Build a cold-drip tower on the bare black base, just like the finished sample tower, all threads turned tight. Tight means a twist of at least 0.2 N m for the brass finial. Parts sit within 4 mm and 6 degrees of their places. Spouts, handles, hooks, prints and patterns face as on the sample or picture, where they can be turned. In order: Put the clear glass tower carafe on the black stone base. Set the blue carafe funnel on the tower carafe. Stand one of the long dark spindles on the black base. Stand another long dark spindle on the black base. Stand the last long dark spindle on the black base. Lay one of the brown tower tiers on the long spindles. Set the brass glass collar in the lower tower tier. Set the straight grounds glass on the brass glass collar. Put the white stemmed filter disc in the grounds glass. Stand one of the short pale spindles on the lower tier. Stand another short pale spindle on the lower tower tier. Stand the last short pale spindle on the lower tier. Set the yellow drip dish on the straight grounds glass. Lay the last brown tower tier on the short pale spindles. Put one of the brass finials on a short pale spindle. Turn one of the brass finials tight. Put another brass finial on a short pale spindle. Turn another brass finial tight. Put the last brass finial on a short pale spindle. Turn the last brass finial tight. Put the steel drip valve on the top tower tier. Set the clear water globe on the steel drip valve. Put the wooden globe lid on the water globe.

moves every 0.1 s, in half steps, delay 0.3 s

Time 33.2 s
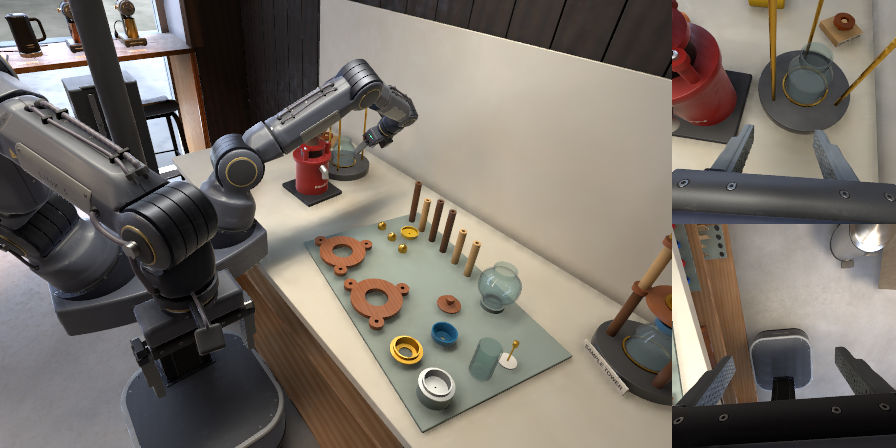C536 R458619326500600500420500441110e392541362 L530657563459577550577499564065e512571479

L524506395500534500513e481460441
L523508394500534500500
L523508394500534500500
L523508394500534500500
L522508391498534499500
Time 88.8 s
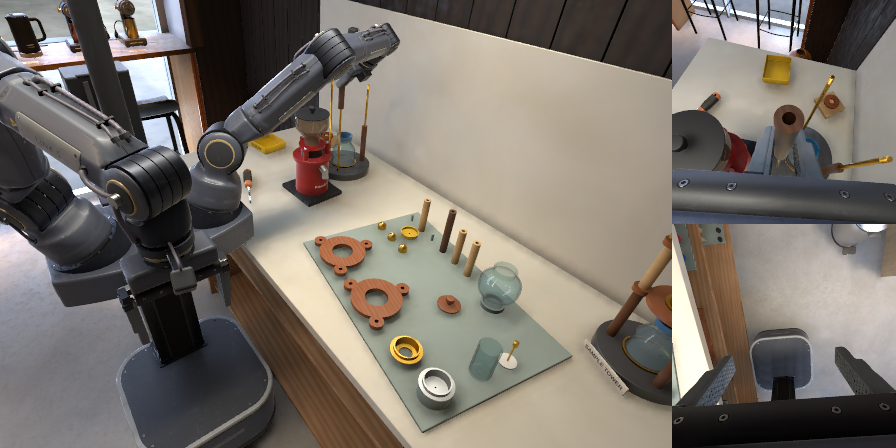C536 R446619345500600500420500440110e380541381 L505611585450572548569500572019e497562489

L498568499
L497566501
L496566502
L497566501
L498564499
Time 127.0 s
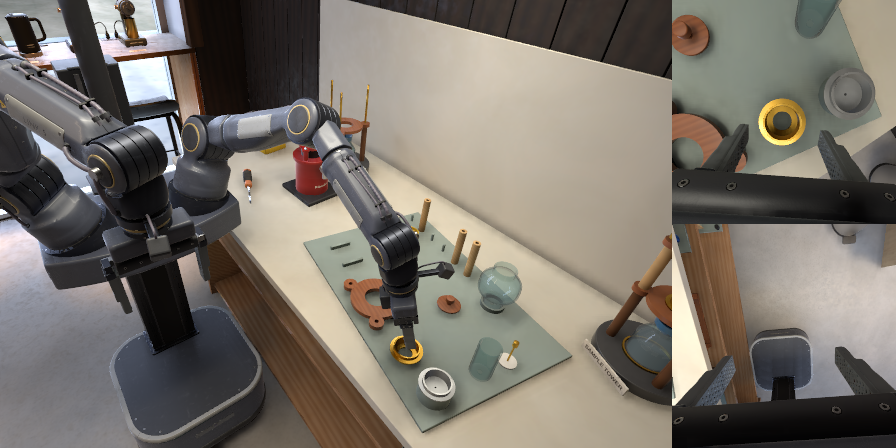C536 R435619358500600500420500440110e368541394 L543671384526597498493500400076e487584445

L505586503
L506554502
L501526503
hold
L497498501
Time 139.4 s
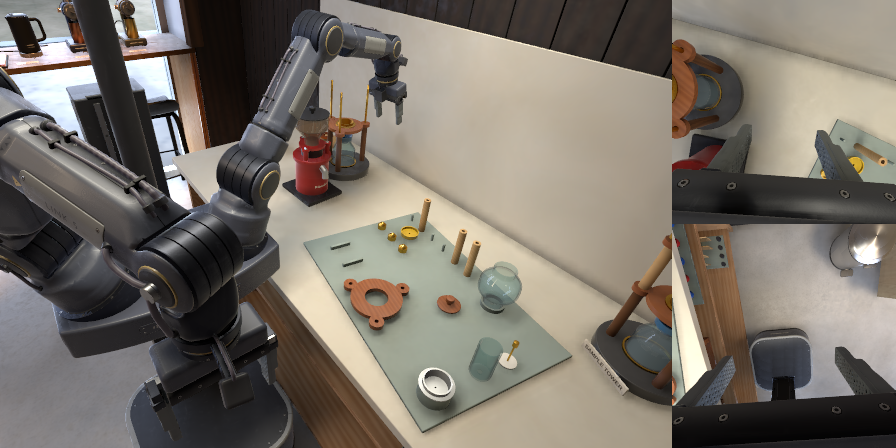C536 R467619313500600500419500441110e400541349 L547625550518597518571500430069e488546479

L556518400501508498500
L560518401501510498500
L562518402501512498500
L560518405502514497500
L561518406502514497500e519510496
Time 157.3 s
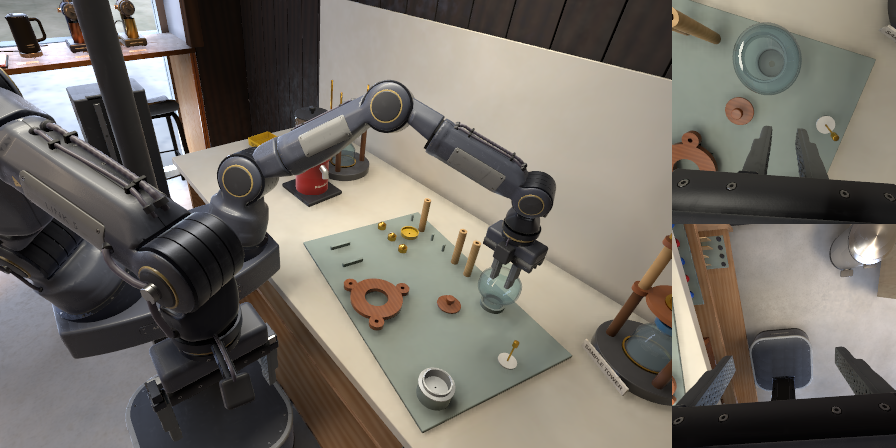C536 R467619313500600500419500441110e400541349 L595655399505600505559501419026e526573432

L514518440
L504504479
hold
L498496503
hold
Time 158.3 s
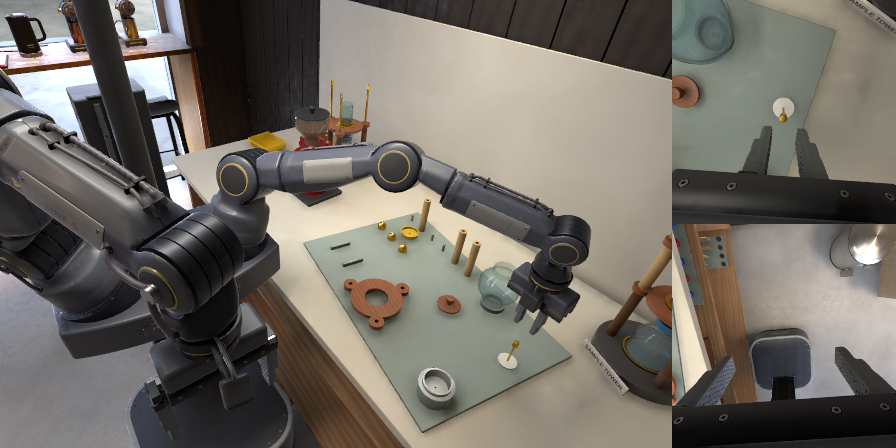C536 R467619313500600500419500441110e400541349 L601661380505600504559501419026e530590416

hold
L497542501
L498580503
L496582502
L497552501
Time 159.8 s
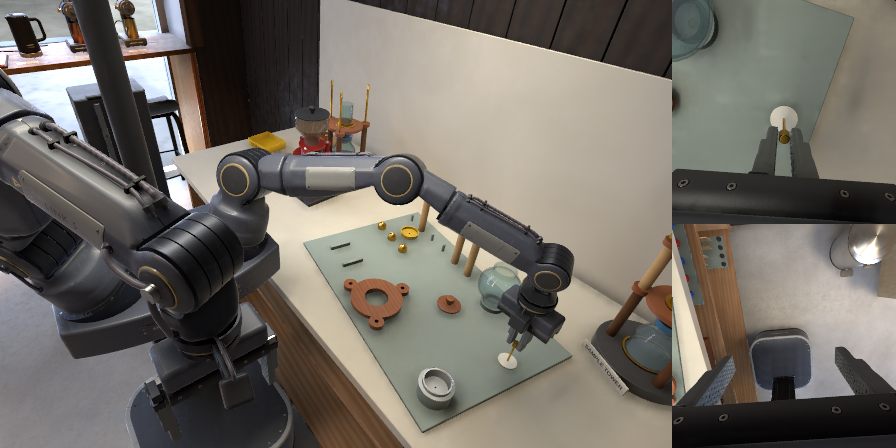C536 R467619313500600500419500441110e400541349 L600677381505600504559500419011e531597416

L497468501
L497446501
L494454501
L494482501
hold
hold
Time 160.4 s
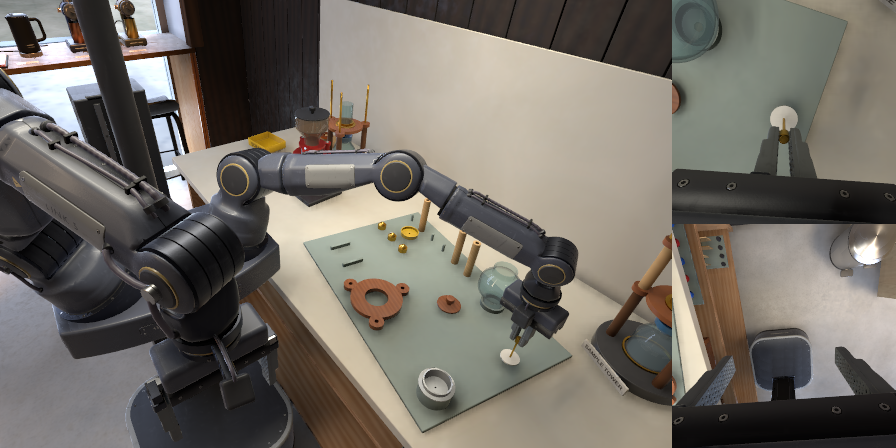C536 R467619313500600500419500441110e400541349 L601671381506600504559499419011e531593416

L497468501
L497444501
L497452501
hold
hold
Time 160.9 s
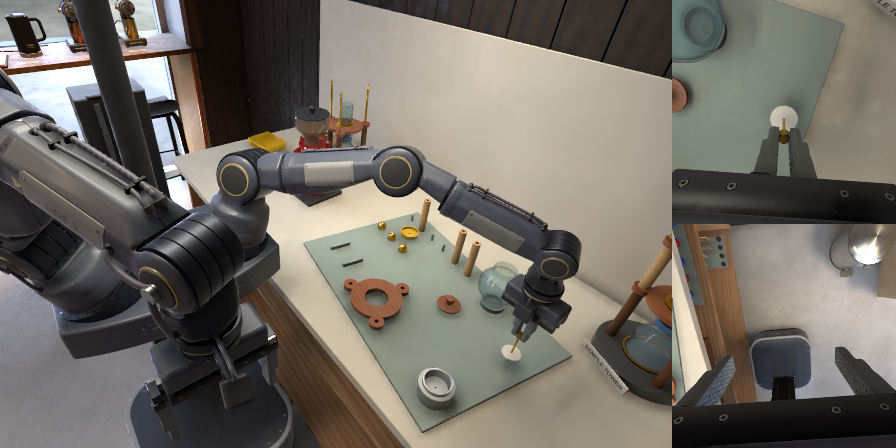C536 R467619313500600500419500441110e400541349 L601666381506600504559500419011e530590417

hold
hold
B494500500
B483500500
B471501500
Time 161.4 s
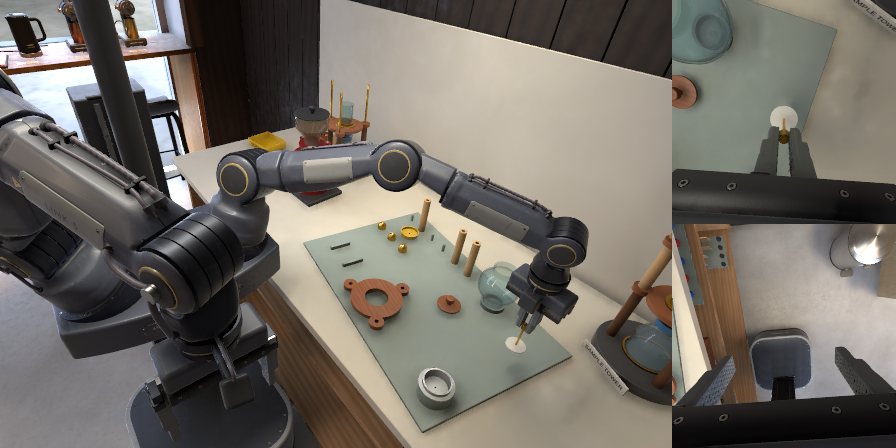C536 R467619313500600500419500441110e400541349 L601663381505600504559500419011e530590416

B460501501
B451501501
B442501501
B437501501
B434501501
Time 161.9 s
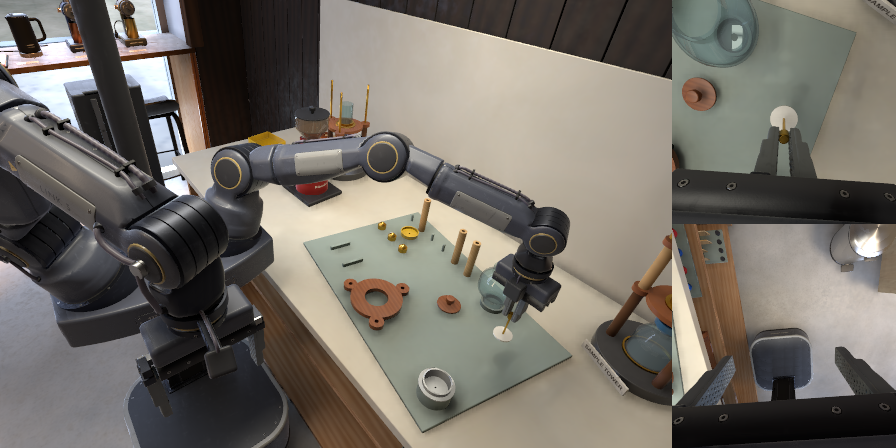C536 R460619324500600500420500441110e391540363 L593662392506600504559500419011e520589430

B433501501
B433501501
L497496501 B436501501
B442501501
B450500501
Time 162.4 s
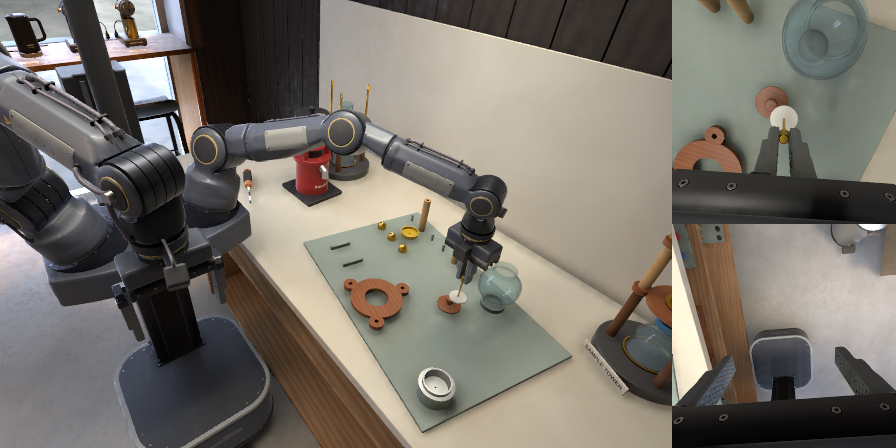C536 R440619351500600500420500440110e371541391 L573663420505600504559500419011e500590459

B462500501
B471500501
B483501500
hold
hold
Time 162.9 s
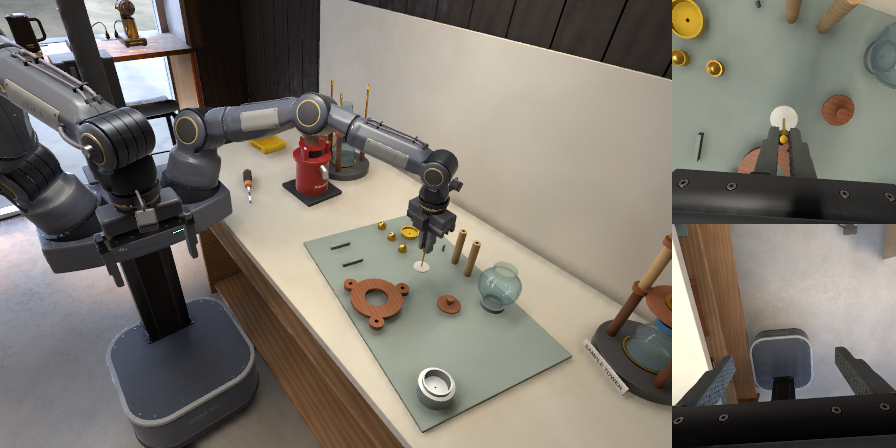C536 R425619373500600500420500440110e357541410 L558662442505600504560500420011e486590478

hold
hold
hold
hold
hold
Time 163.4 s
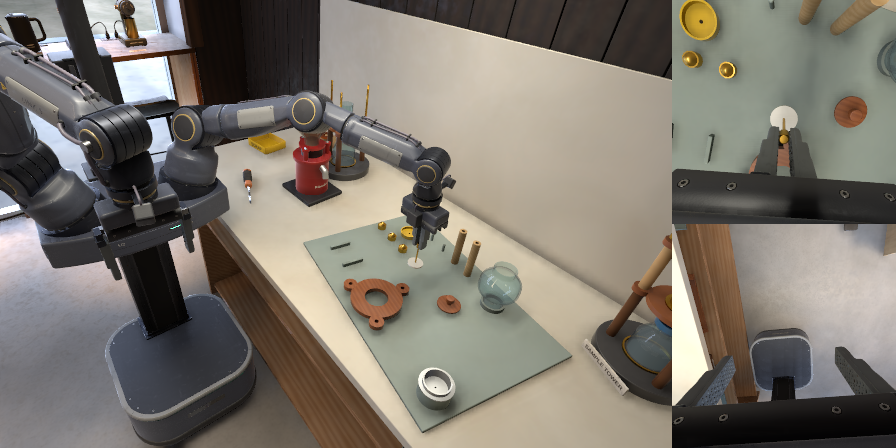C536 R424619375500600500420500440110e356541412 L557663444505600504560500420011e485590480

hold
L493476541
L489454581
L485444605
L482450605
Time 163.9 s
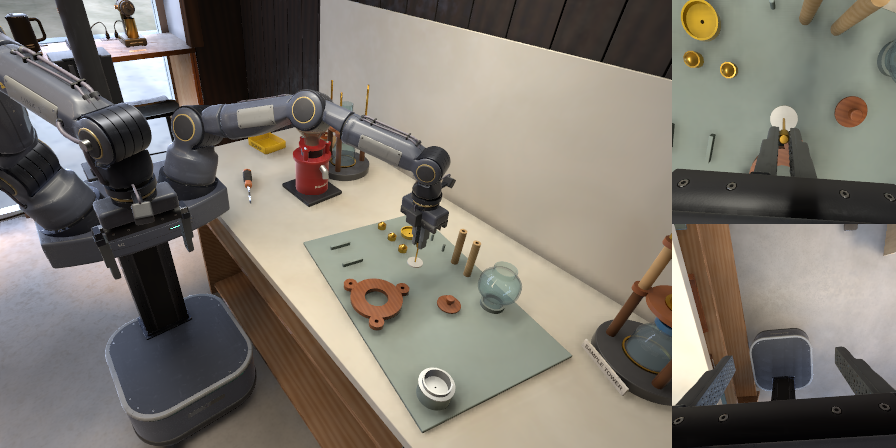C536 R424619375500600500420500440110e356541412 L556661447505600504559500420011e485587482

L484456602
L486456600
L485456602
L485456602
L485456605
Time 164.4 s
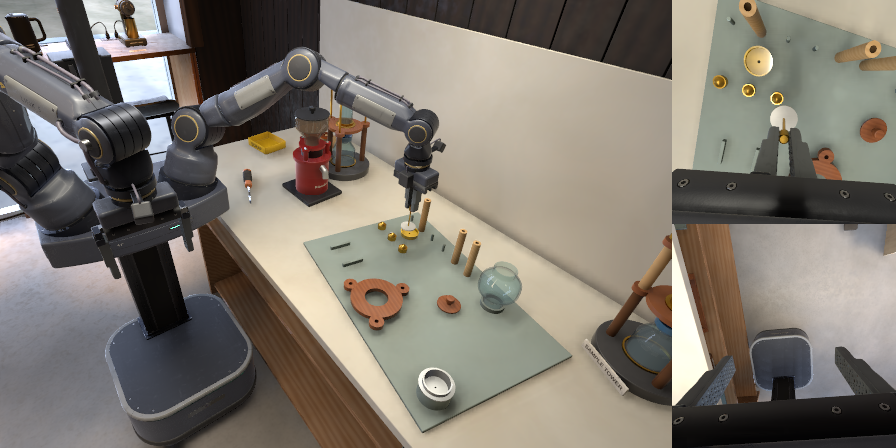C536 R424619375500600500420500440110e356541412 L553649474506600503560499420011e479569501

L485456605
L486456603
L486458603
L485458602e478484545
L483458603
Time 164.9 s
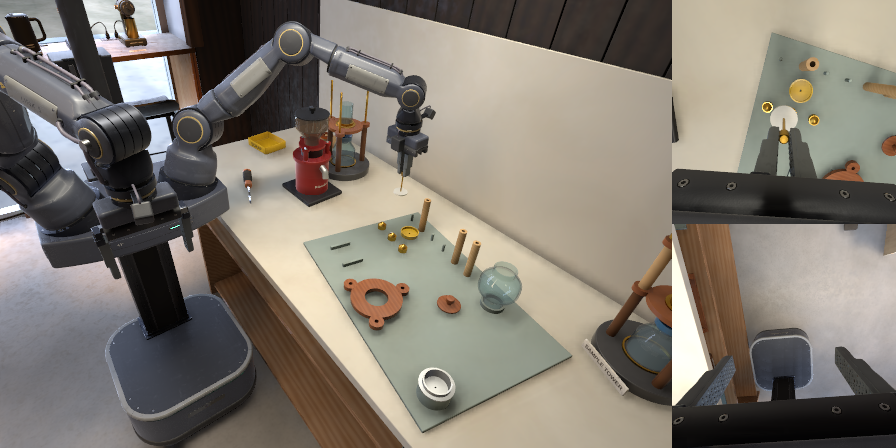C536 R423619376500600500420500440110e356541412 L550638501506600503560499420011e472559514

L482460602
L481460604
L477462602
L473464604
L471464605
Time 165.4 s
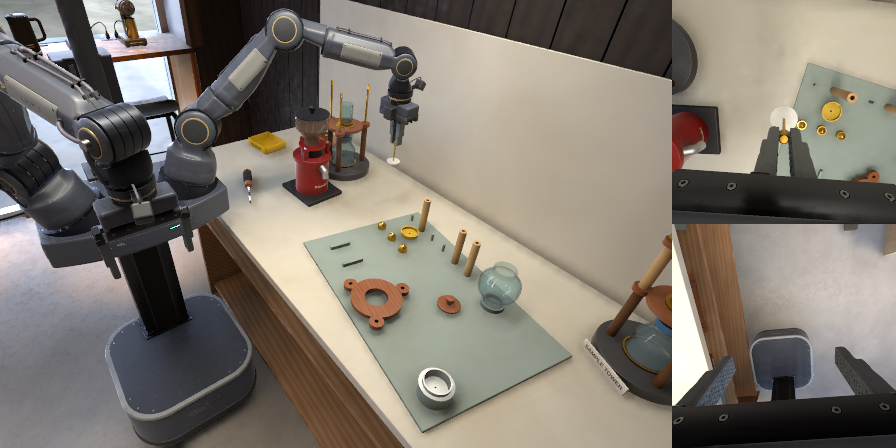C536 R424619376500600500420500440110e356541411 L546628528506600503559500420011e466555524

L471466600
L467468600
L464468600
L460470600
L454474601
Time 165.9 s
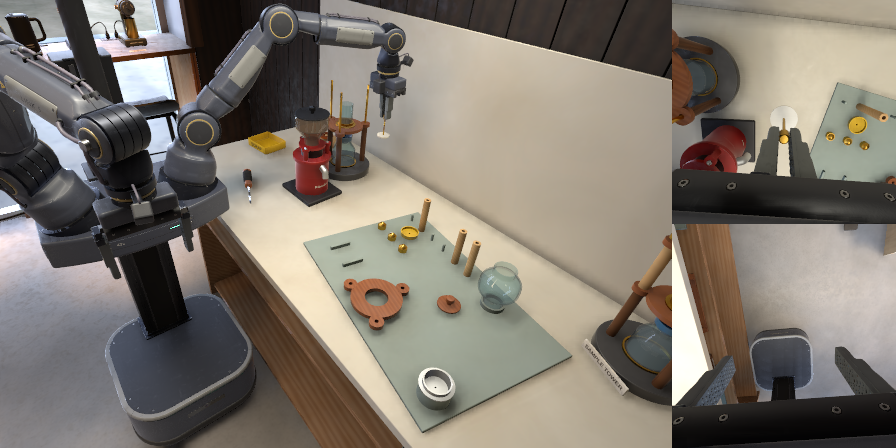C536 R424619376500600500420500440110e356541411 L539619556505600504559500420011e461553532

L449478598
L446480596
L443482592
L437486590
L431490589
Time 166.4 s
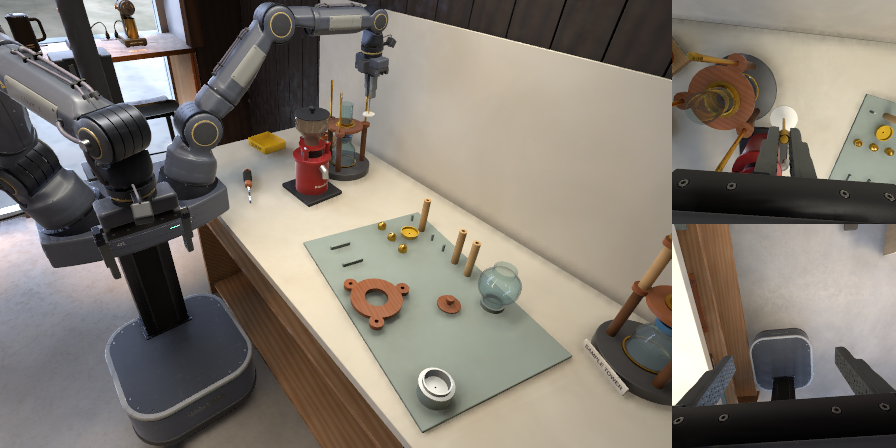C536 R423619376500600500420500440110e356541411 L528613582506600504559500420011e457554539

L431492582e477506535
L453496551
L482498517
hold
hold
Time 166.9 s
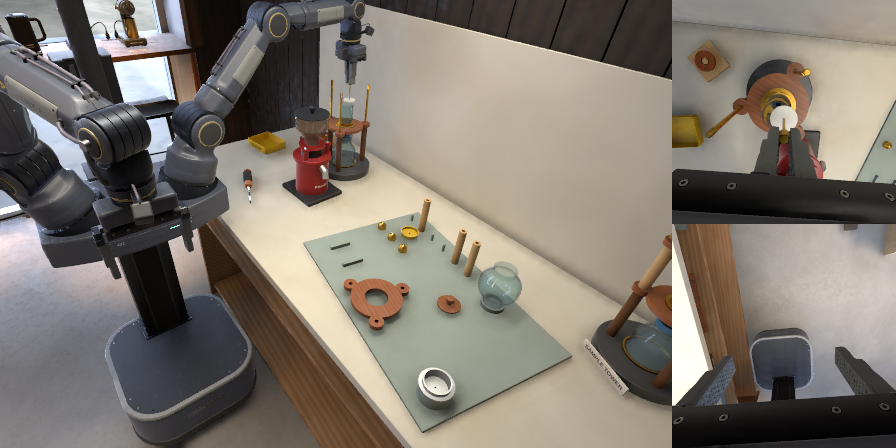C536 R423619376500600500420500440110e356541411 L512611603506600504560500420011e452555547

hold
hold
L497504501
L497512498
L497518498
L498516499
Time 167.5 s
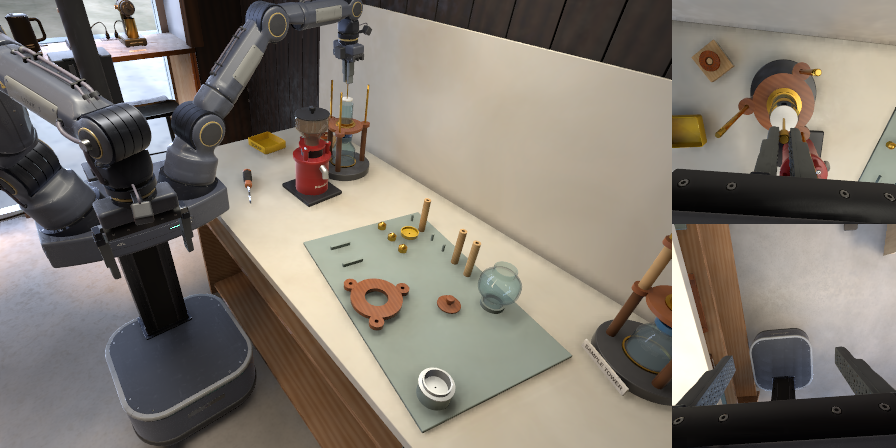C536 R424619376500600500420500440110e356541411 L512611603505600504560500420011e452555547

L497510501
L494502501
L494498501
L496498500
L498502499
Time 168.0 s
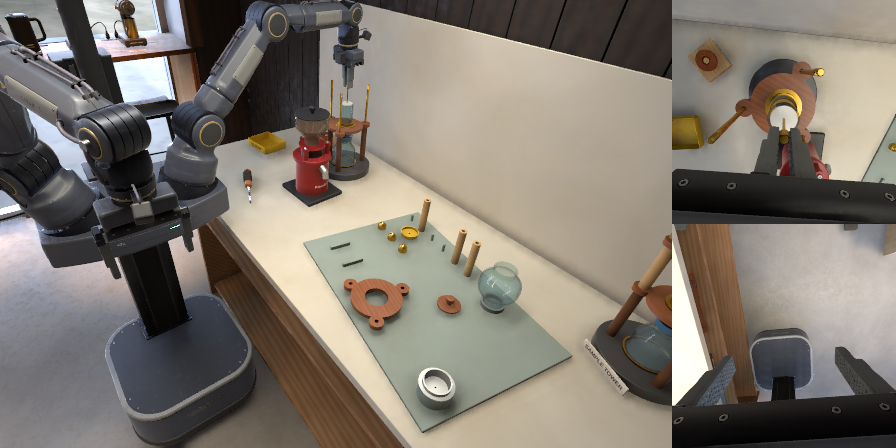C536 R424619376500600500420500440110e356541411 L512615603505600504560500420011e452555547

L497504501
L497504501
hold
hold
L496520500
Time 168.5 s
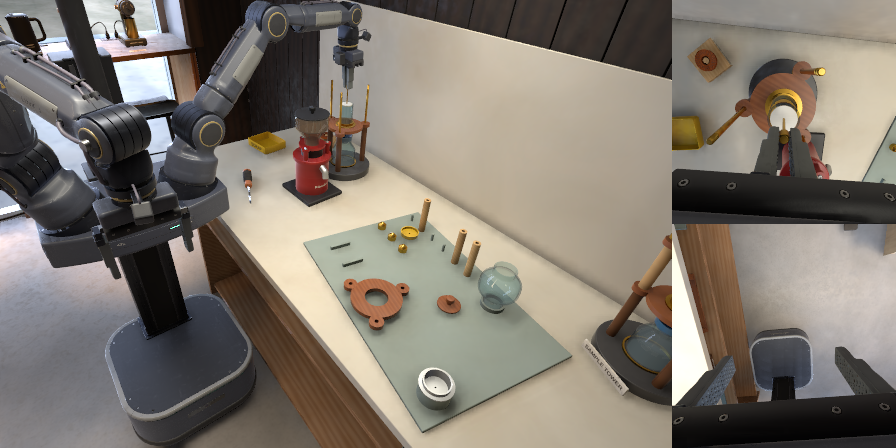C536 R424619376500600500420500440110e356541411 L512616603505600504560500420011e452555547

L496542500
L497554501
L499552502
L497552501
L497550501
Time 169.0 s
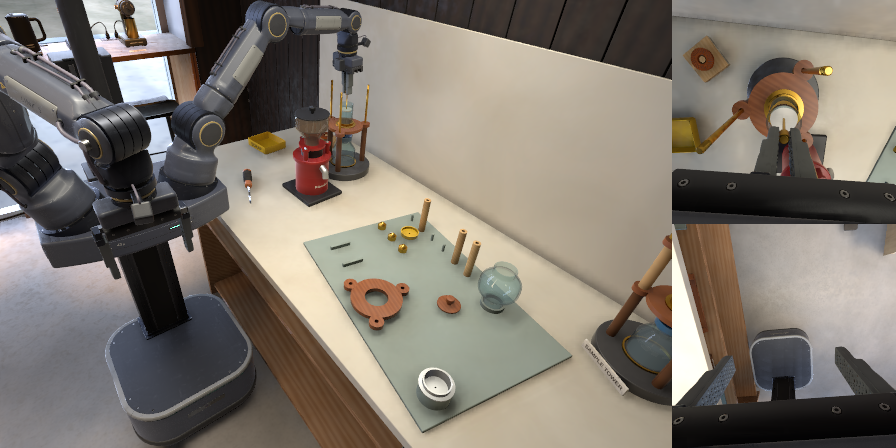C536 R424619376500600500420500440110e356541411 L512623602505600504560500420011e452555547

L496540500
L496528500
L496512500
L497502501
hold
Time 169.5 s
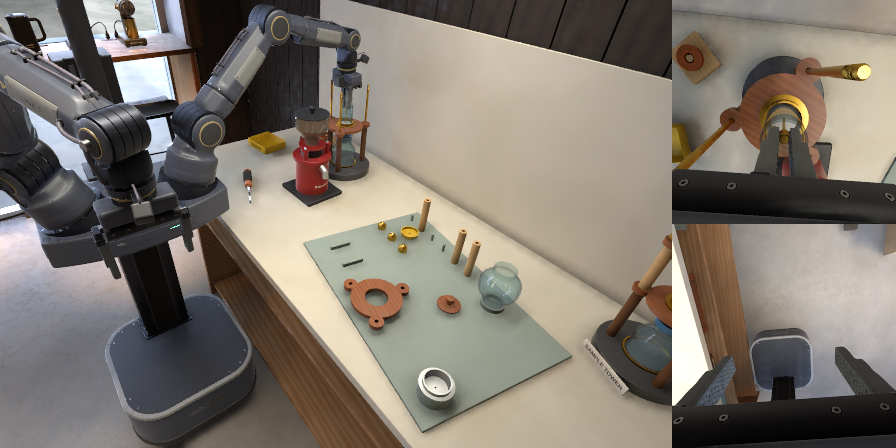C536 R424619376500600500420500440110e356541411 L512635602505600504560500420011e454557548

hold
L497498501500500500510
L497498501500500500504
L497490501
L497472501
L497458501
L497454501
L500460493
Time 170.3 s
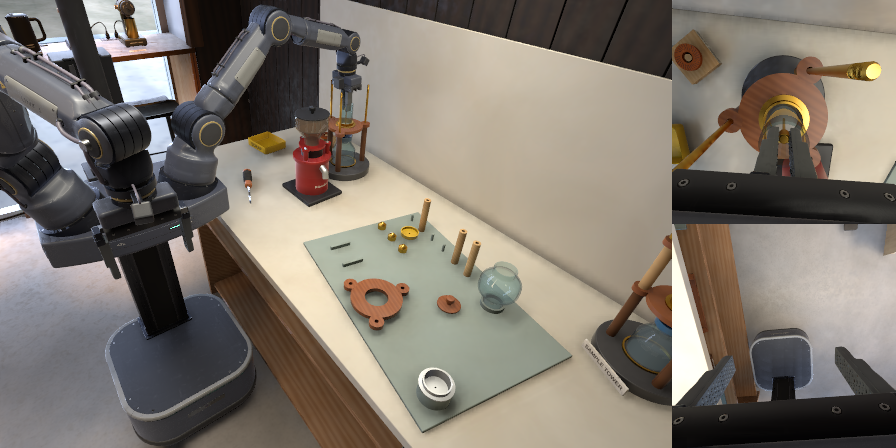C536 R424619376500600500420500440110e356541411 L512634602505600504560500420015e453557548

L508466477
L518480450
L532504421
L540524404
L543532399
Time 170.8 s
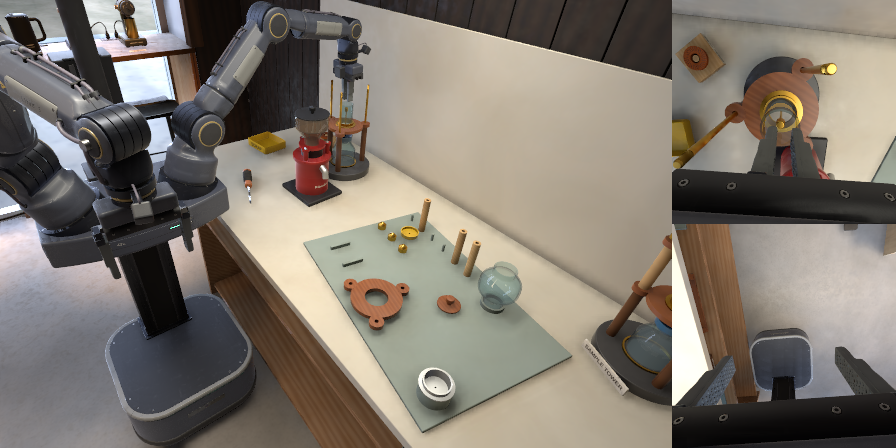C536 R423619376500600500420500440110e356541411 L514624599505600504560500420015e453554544

L542532398
L540532400e512498481
L543534399502502497523
L544534402506502490500
L546534403512500481500
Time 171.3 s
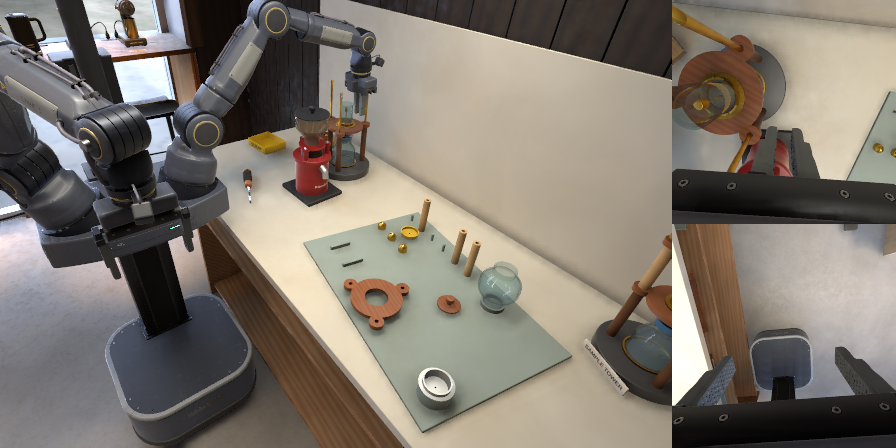C536 R424619375500600500420500440110e357541411 L525631574505600504560500420015e455551536

L546532403514500478500
L546530406515500476500
L547532404515500476500
L548534403518500476500
L548534403518500476500
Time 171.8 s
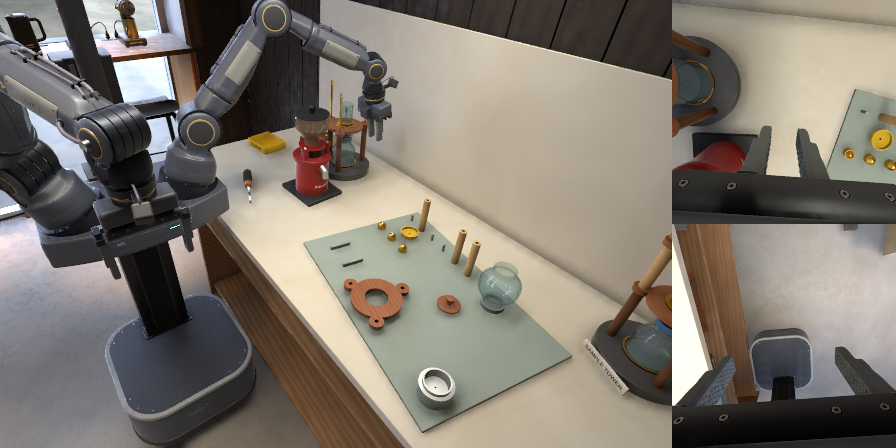C536 R423619375500600500420500440110e356541411 L538641548518598513559500419038e458549528

L547532402515500476500e537520443
L547532404515498476500e539526435
L546532406518498476500e542532420
L546532406518500476500
L546534406515500476500
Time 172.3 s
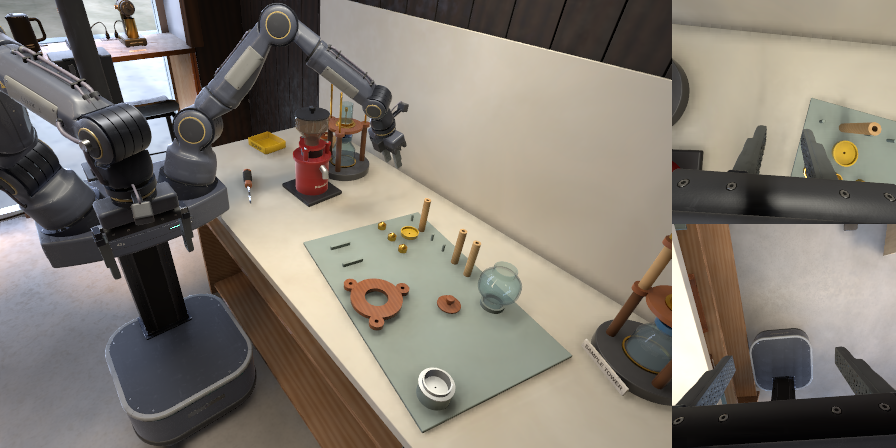C536 R424619375500600500420500440110e356541411 L551650522537589527559500419038e467553513

L544538409515500476500
L534532429513500480500
L514516464
L502500494
hold
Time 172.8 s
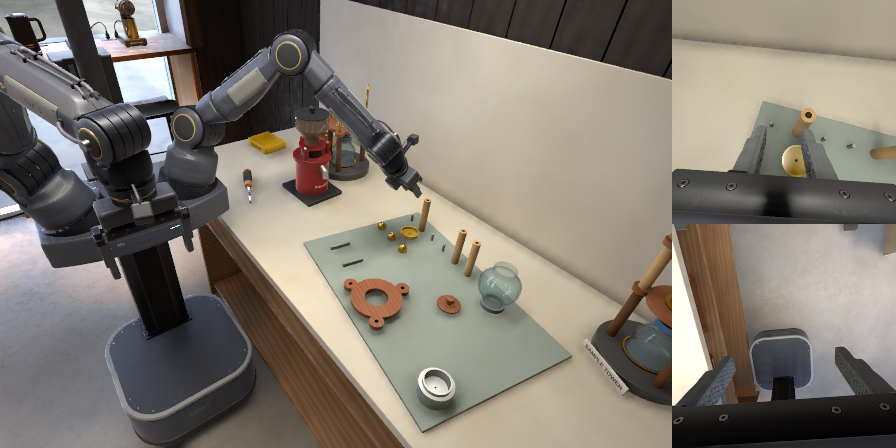C536 R424619375500600500420500440110e356541412 L563660497554574539559500419038e476565489

hold
hold
L524530518
L548558536
L548562536
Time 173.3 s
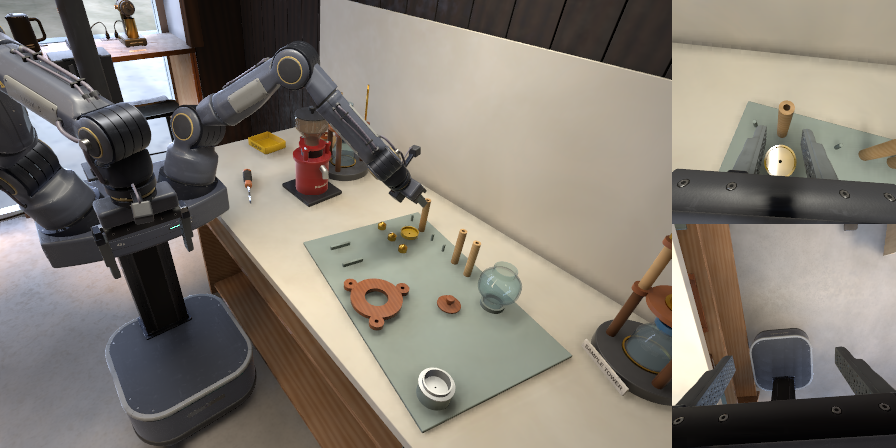C536 R423619376500600500420500440110e356541412 L565661495556572541559500419038e476566487

L531540525
L513518513
L502504504
hold
L497498501500500500462
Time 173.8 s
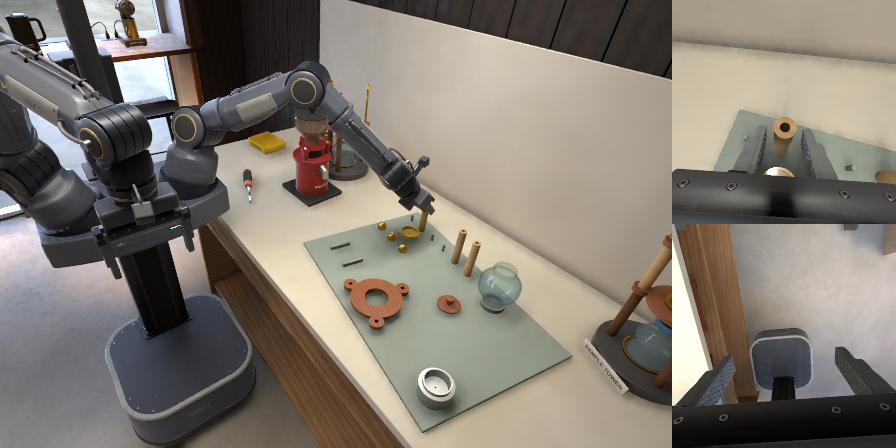C536 R424619376500600500420500440110e356541412 L574673501556572541559500419038e484579489

hold
L497496501
hold
hold
hold
L497494501
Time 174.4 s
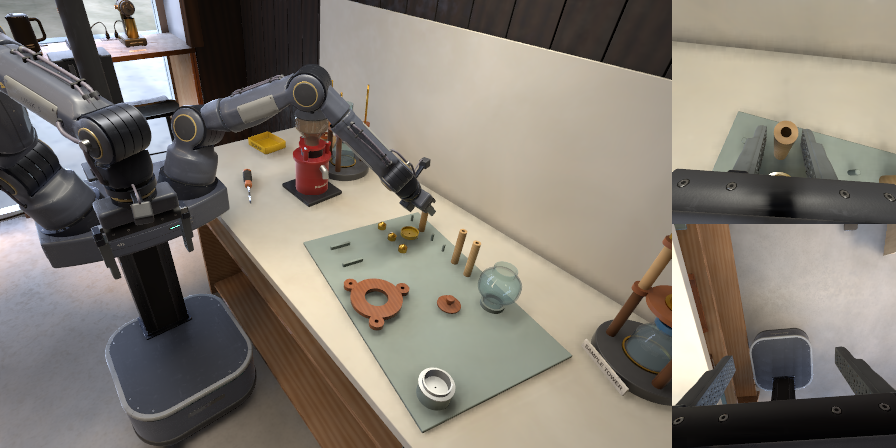C536 R424619375500600500420500440110e356541412 L575674501556572541559500419024e484579489

L497484501
L497472501
L497464501
L497464501
L497464501
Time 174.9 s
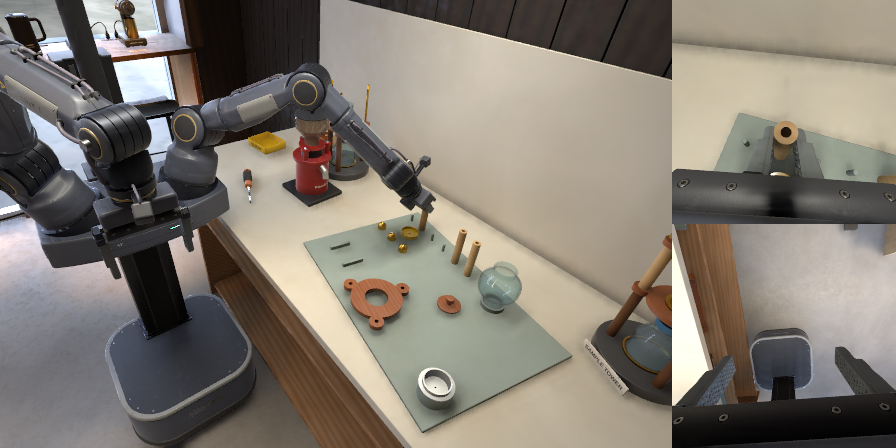C536 R424619375500600500420500440110e356541412 L575671501556572541559500419020e483577490

L497466501
L497476501
hold
hold
L486468534e488474526
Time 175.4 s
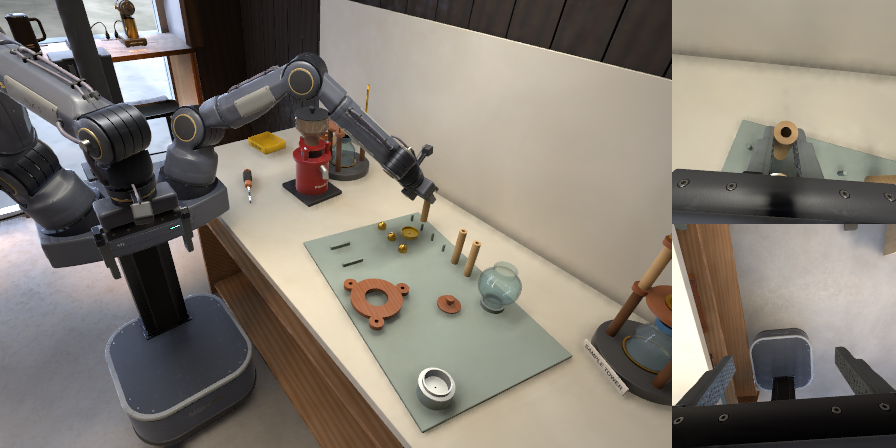C536 R423619375500600500420500440110e356541412 L575663501556572541559500419020e481573491

L472438570e471444548
L463422590e460432558
L462428589e461440553
L464434589e459448552
L466436590e458452551
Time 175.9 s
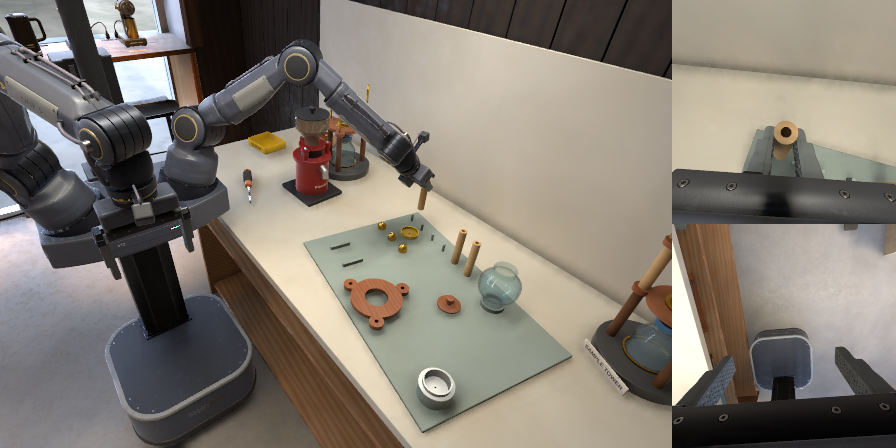C536 R423619376500600500420500440110e356541412 L570653513556572540559499419020e475563499

L463436590502496501500e457458548
L462432592500492500500
L460434591500484500500
L462436592500474500500
L461436594500468500500
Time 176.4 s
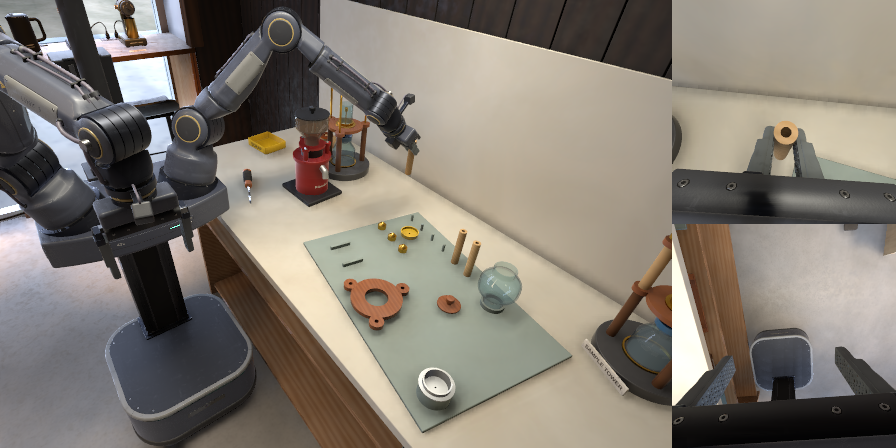C536 R424619376500600500420500440110e356541411 L561636537555572542561500421020e464550513

L459436593500466500500
L457434596502466501500
L458436594502468501500
L458438594501468498500
L457434596501466498500
